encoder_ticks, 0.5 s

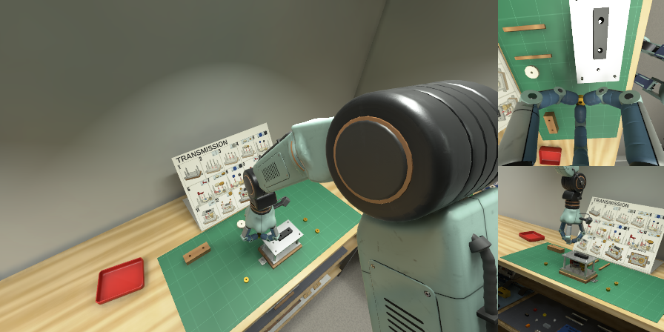R joints -17 22 113 -4 37 -155, 413 128 113, 0 0 -100, -100 9 0, 10, tips 0 -13 132, 11 6 132, -12 6 133. Torso joints 269. Base. Camera 56 200 725, 75 -8 -66, -11 -99 0
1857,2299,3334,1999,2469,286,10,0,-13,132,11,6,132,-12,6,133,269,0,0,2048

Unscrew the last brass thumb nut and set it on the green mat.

1755,2366,3340,1968,2401,621,0,0,-9,129,5,2,127,-4,1,127,269,0,0,2048
